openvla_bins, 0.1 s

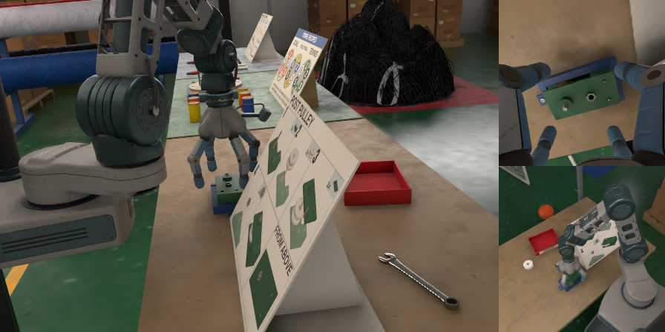R -50 16 1131, 8 94 35, -84 25 -49, 119, tips 0 -68 158, 70 0 158, 0 70 158, -70 0 157. Base. Camera 471, -8 -93 -35

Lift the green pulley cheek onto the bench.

128 128 129 130 150 136 165 128 126 128 126 128 128 128 126 128 125 128 128 128 128 128
